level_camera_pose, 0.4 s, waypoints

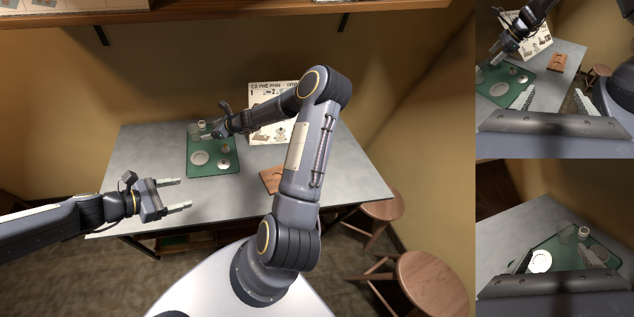R -121 608 619, -74 57 35, 43 0 90, 91. L -165 521 270, 75 47 46, 53 -1 -85, 79. Base. Camera 765, 0 80 61, 100 0 0
R470652405426557535543500590091 L459630318575547546553499415079 B500500500

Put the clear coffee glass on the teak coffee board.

R454659421434567536548500588091 L469632321574553543550500413079 B500499501
